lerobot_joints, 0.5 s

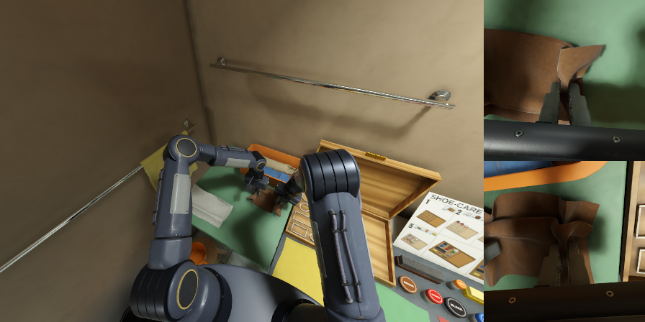R joints -39 60 -40 96 48 38 -9, 503 -48 31, 7 25 -97, -25 -93 -26, 10. L joints 8 63 33 83 -55 58 33, 533 69 26, -2 -8 -100, 26 96 -8, 10. Torso joints 579. Base. Head 15 45. Camera 53 22 736, 68 18 -71, 26 -97 0
{"right_j1.pos": -38.6, "right_j2.pos": 60.2, "right_j3.pos": -40.0, "right_j4.pos": 95.9, "right_j5.pos": 48.0, "right_j6.pos": 38.4, "right_j7.pos": -9.1, "right_grip.pos": 9, "left_j1.pos": 8.5, "left_j2.pos": 62.9, "left_j3.pos": 33.2, "left_j4.pos": 82.8, "left_j5.pos": -54.9, "left_j6.pos": 58.3, "left_j7.pos": 32.7, "left_grip.pos": 9, "t1.pos": 579.4, "forward.pos": 0.0, "left.pos": 0.0, "turn_left.pos": 0.0, "pan.pos": 14.9, "tilt.pos": 45.1}

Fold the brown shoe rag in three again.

{"right_j1.pos": -41.3, "right_j2.pos": 59.0, "right_j3.pos": -42.6, "right_j4.pos": 95.6, "right_j5.pos": 47.5, "right_j6.pos": 41.5, "right_j7.pos": -7.3, "right_grip.pos": 7, "left_j1.pos": 12.7, "left_j2.pos": 61.7, "left_j3.pos": 38.8, "left_j4.pos": 82.5, "left_j5.pos": -51.3, "left_j6.pos": 60.3, "left_j7.pos": 28.7, "left_grip.pos": 7, "t1.pos": 579.8, "forward.pos": -0.2, "left.pos": 0.0, "turn_left.pos": 0.0, "pan.pos": 15.1, "tilt.pos": 45.0}
